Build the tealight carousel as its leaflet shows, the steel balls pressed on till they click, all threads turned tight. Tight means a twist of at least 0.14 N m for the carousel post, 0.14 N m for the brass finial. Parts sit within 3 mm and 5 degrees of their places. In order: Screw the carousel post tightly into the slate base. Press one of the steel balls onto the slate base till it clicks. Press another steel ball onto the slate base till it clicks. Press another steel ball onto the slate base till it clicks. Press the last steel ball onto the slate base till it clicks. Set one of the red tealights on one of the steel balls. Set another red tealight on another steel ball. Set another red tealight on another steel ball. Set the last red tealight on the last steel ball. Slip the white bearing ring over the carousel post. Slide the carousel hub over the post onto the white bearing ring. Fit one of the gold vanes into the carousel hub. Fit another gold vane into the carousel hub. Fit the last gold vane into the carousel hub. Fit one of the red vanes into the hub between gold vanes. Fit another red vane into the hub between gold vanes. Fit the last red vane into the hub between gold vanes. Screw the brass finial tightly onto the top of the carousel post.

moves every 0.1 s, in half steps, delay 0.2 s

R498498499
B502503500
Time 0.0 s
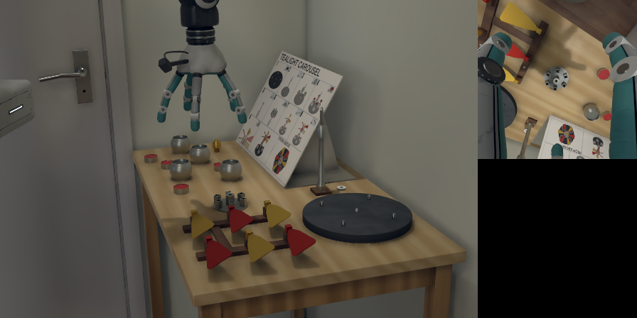C518 R480587597500600500513500599158t500410647i585472647m553573647r447573647l415472647e413464548

B506512500
B512525500
B518537499
B523546499
B526551499
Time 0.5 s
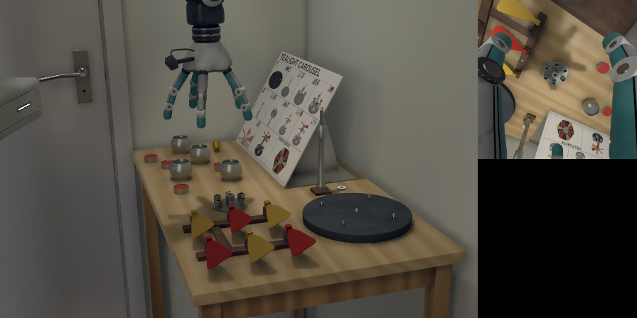C518 R486586606500600500513500599158t500410647i585472647m553573647r447573647l415472647e419464557

B527554500
B527554500
R496496495 B526552499
B523546499
B518537500
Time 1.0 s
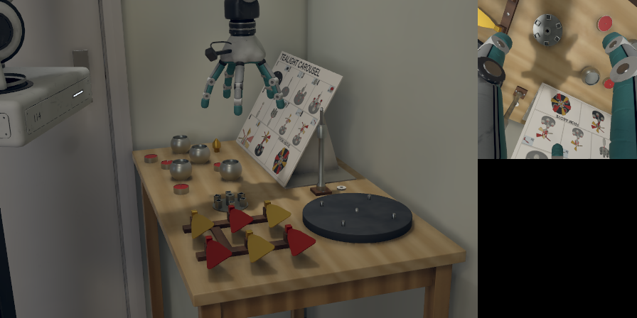C518 R504587632500600500514500599158t500410647i585472647m553573647r447573647l415472647e438464583

B513526500
B507514500
hold
hold
hold
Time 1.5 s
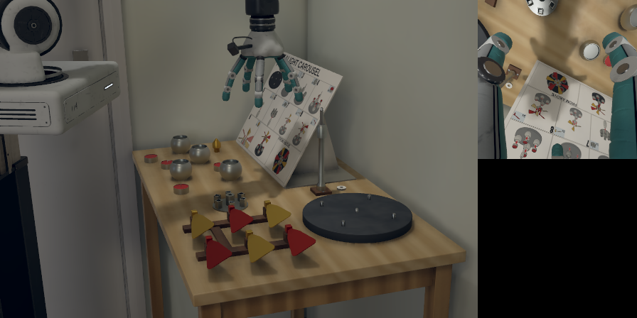C518 R512587643500600500514500599158t500410647i585472647m553573647r447573647l415472647e445464594

hold
hold
hold
hold
hold
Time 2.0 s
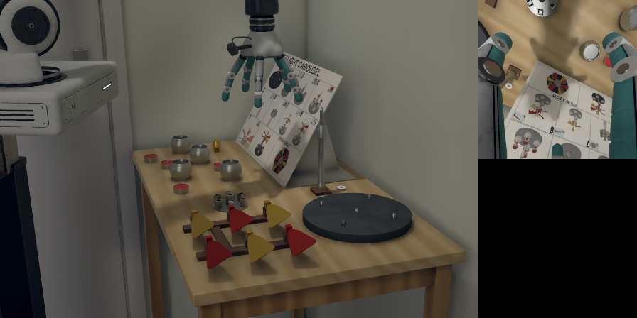C518 R512587643500600500514500599158t500410647i585472647m553573647r447573647l415472647e445464594

R501488498t500503500i497501500m498497500r502497500l503501500
R506482499t500507500i493502500m496494500r504494500l507502500
R517482497t500510500i491503500m494492500r506492500l509503500
R526488494t500510500i490503500m494492500r506492500l510503500
R537496484t500509500i490503500m494492500r506492500l510503500
R545502477t500506500i490503500m494492500r506492500l510503500
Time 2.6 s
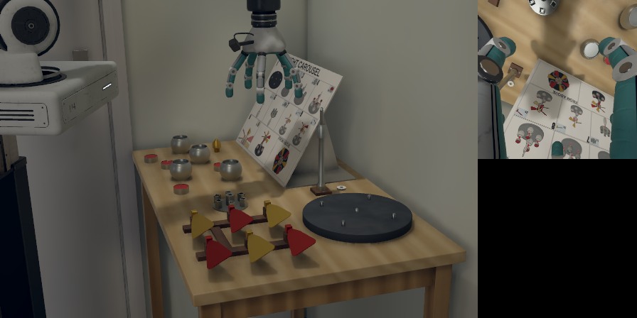C518 R515584643500600500514500599146t500419647i577475647m548565647r452565647l423475647e446465593

R545504470t500505500i490504500m494491500r506491500l510504500
R541502465t500505500i490504500m494491500r506491500l510504500
R533500467501496498500t500507500i490504500m494491500r506491500l510504500
R525498471501490498500t500508500i489503500m493491500r507491500l511503500
R520498475500472500500t500508500i489503500m493491500r507491500l511503500
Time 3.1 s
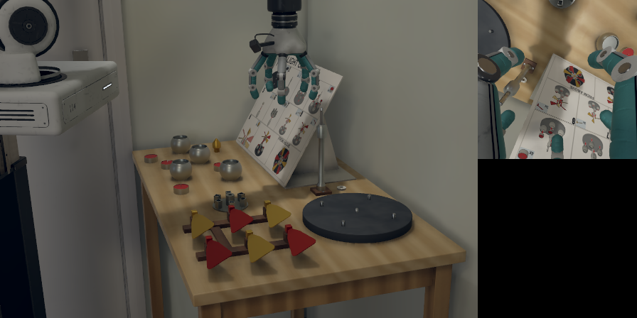C518 R526585636499600500513500599118t500429647i562480647m539553647r461553647l438480647e452468591

R518498481500454500500t500508500i489503500m493491500r507491500l511503500
R518500481499448497500t500509500i489504500m493491500r507491500l511504500
R520500482499446497500t500509500i489504500m493491500r507491500l511504500
R519500484500446500500t500509500i489504500m493490500r507490500l511504500
R520500485500446500500t500509500i489504500m493490500r507490500l511504500
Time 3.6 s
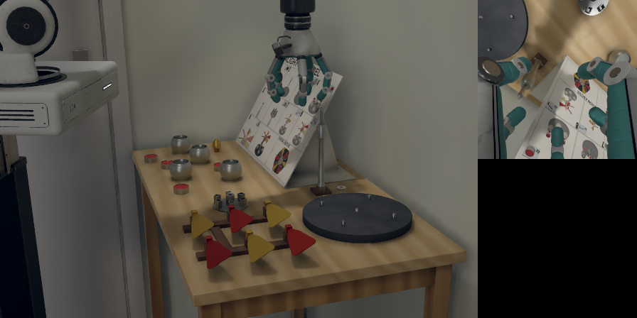C518 R533585630500600500479500598088t500442647i546485647m529540647r471540647l454485647e455470589

R521502487500448500500t500510500i488504500m493490500r507490500l512504500
R520504489500448500500t500511500i489503500l511503500
R521506490501446498500t500511499i494502499m496495499r504495499l506502499
R522508493501446498500t500511499i496501499m497496499r503496499l504501499
R522510496500446500500t500511500
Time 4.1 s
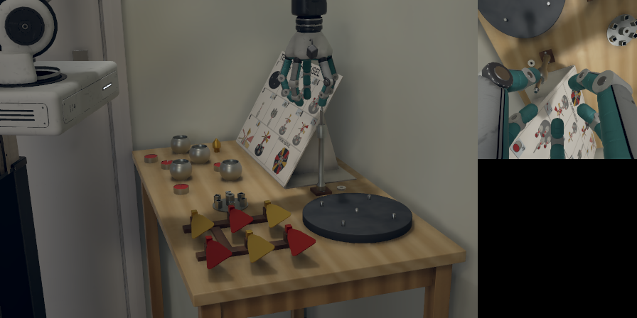C518 R538586627500600500438500578058t500456647i532490647m520527647r480527647l468490647e458472589

R521512497498450499500t500503499i493502498m496495498r504495498l507502498
R517516497500468500500t500511495i481506491m488483491r512483491l519506491
R511516498501488498500t500502500i500500501m500500501r500500501l500500501
R504518498t500504499i498501499m499498499r501498499l502501499
R498518499t500509497i492503496m495493496r505493496l508503496
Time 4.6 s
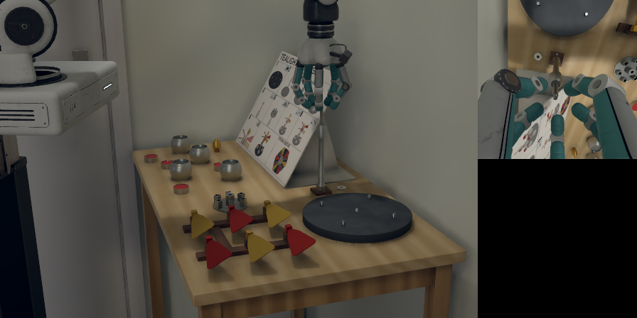C518 R545590626499600500410499543028t500472644i518494642m511516642r489516642l482494642e464478589

Rt500499501i506498502m504505502r496505502l494498502
R498502499t500497503
hold
hold
hold
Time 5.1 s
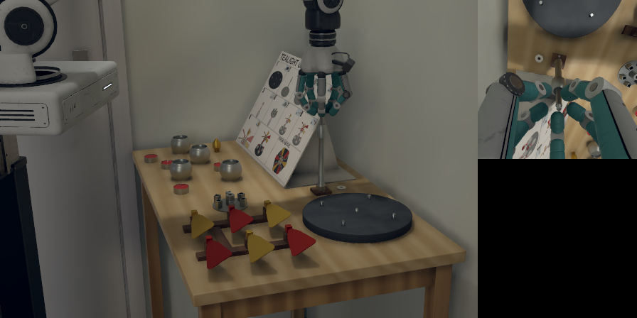C518 R545594627500600500410500543036t500472646i524492645m515521645r485521645l476492645e464479590

hold
R497496498
R495494497
hold
hold
hold
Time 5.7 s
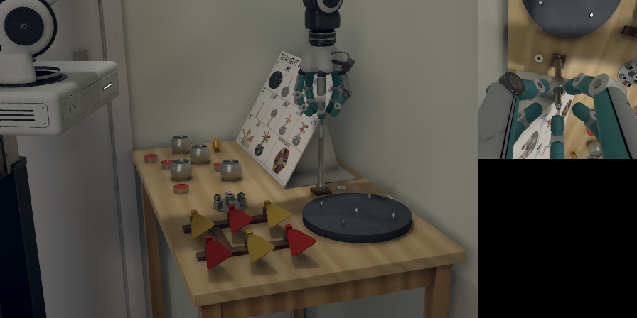C518 R545593626500600500410500543041t500471647i527491646m517523646r483523646l473491646e464479590

R494514498
R494532498
R494542498
R498542499500500500500
R497536498
R498524499
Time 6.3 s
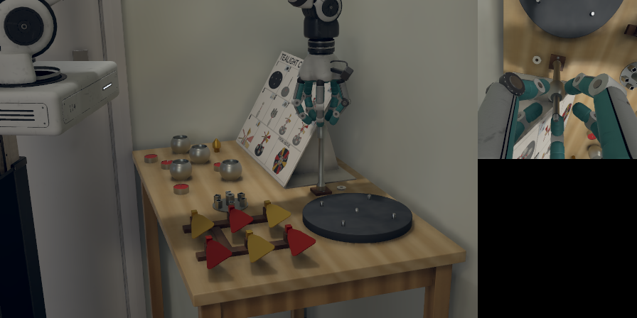C518 R544599626500600500410500543041t500471647i527491646m517523646r483523646l473491646e466481591

R497512498
hold
hold
hold
Rt500503499i499500500m499499500r501499500l501500500
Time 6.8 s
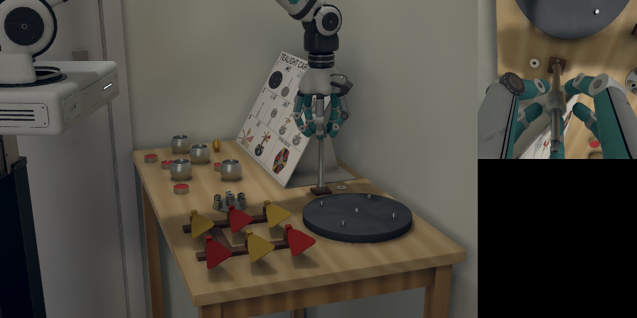C518 R544606626500600500410500543041t500471647i527491646m517523646r483523646l473491646e468485591

Rt500506499i496501500m497497500r503497500l504501500
hold
Rt500504500i496501500m497496500r503496500l504501500
Rt500504500i496501500m498496500r502496500l504501500
Ri496502500m498496500r502496500l504501500
Rt500504500i496502500m497496500r503496500l504502500
Rt500504500i496502500m497496500r503496500l504502500
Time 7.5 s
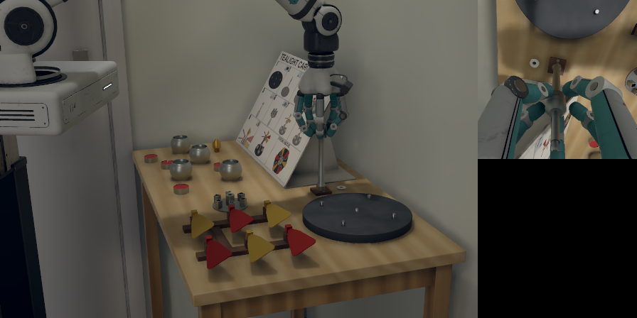C518 R544606626500600500410500543030t500478646i522492646m514519646r486519646l478493646e468484591

Rt500504500i495501500m497496500r503496500l504502500
Rt500499500i495501500m499500500r500500499l505501500
Rt500502499i498501499m498497498r502497498l503501499
Rt500506497i493503495m494493495r506492495l508502495
Rt500511495i487504492m491488492r509488493l513504492
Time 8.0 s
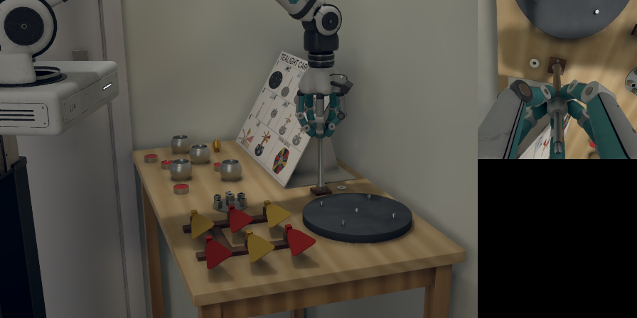C518 R544605626500600500410500543023t500481647i518494647m511516647r488516647l482494648e468484591

Rt500511494i485505491m490487491r510487492l515505491
R498496499
R498486499
R497476498i486504492
R497470498
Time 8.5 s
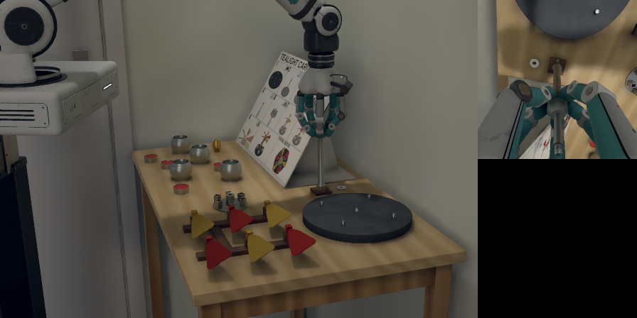C518 R544605626500600500410500543019t500483646i517495646m511514646r490515646l483495646e467484591

R499466494
R505460482
R510454464
R520460436500498500500
R529468415500494500500
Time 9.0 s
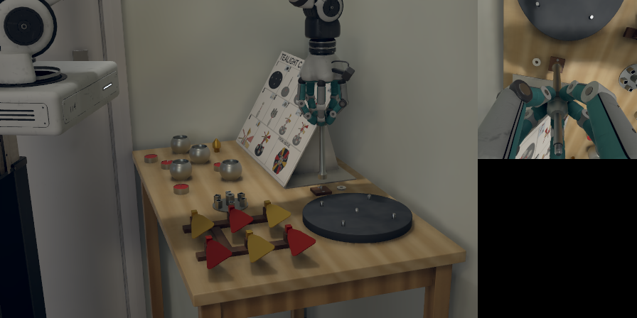C518 R546596623500600500410500543019t500483646i517495646m511514646r490515646l483495646e465479588

R533476406500482500500
R533480406500470500500
R533480406500462500500
R532476408500462500500
R526474416498472499500
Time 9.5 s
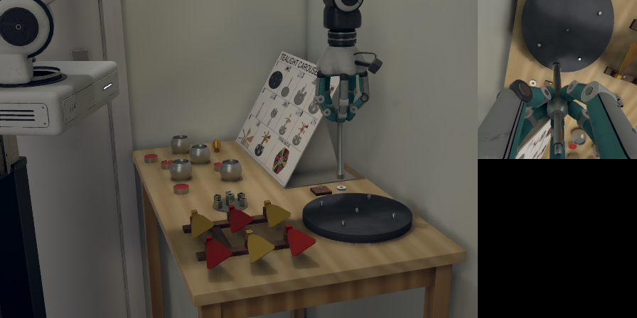C518 R555589599500600501403500524019t500483646i517495646m511514646r490515646l483495646e467478577

R520478431498484499500
R511496456500492500500
R505512479
R500512493
hold
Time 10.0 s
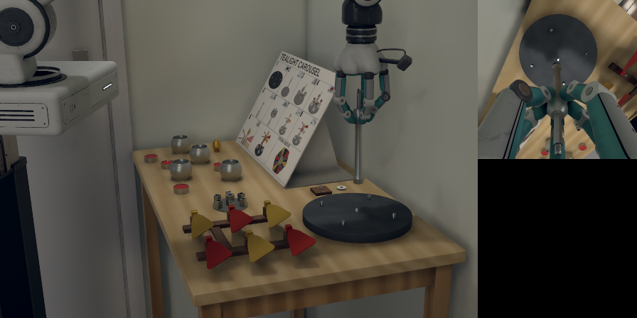C518 R560587584500600501400500509019t500483646i517495646m511514646r490515646l483495646e469479571

hold
hold
R494512498
R491526499
R491534499
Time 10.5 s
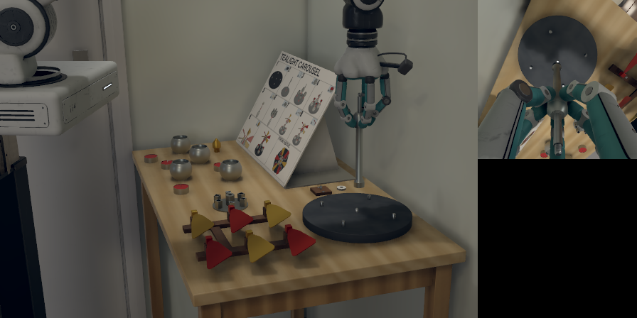C518 R560588583500600500400500509019t500483646i517495646m511514646r490515646l483495646e470479571

R496534499i486505492m491487492r508487492
R497534498
R498526499
R498512499
R497502498
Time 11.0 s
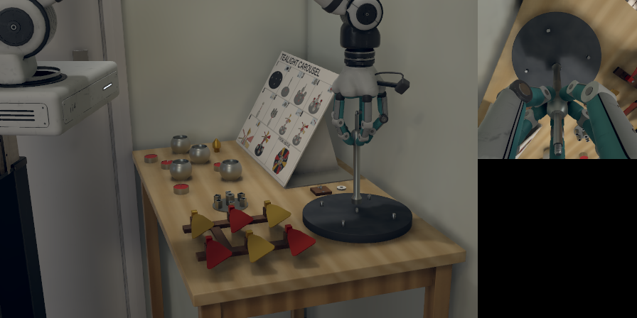C518 R559599583500600500400500509019t500482646i517495646m511514646r489514646l483495646e472483571

hold
hold
R498500499
R498504499
R497506498
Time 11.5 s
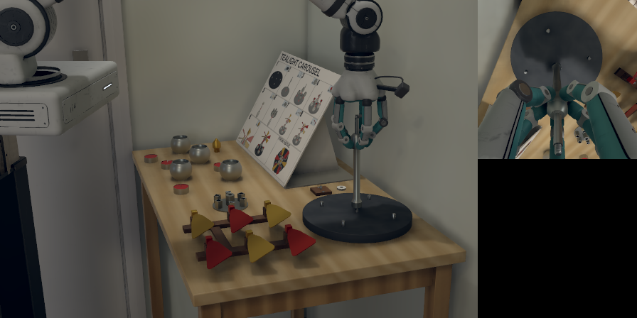C518 R559599583500600500400500509019t500482646i517495646m511514646r489514646l483495646e473483571

R498506496
R498508496
R498506499
Ri487506492m492489493r508489493
R494502498
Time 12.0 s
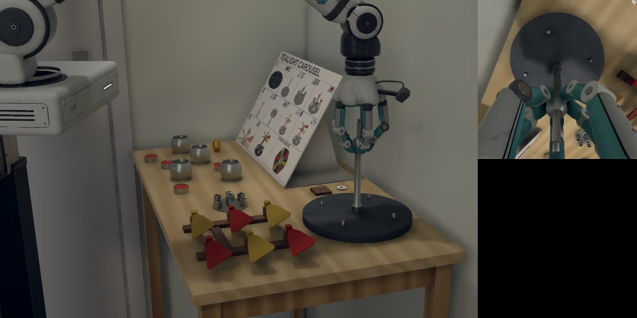C518 R559602583500600500400500509019t500482646i517494646m510513646r489513646l483494646e473484571

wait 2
R494502498500544500500
R494502498500586500500
R494502498499604502500
R494502498499606502500
R494502498500606500500
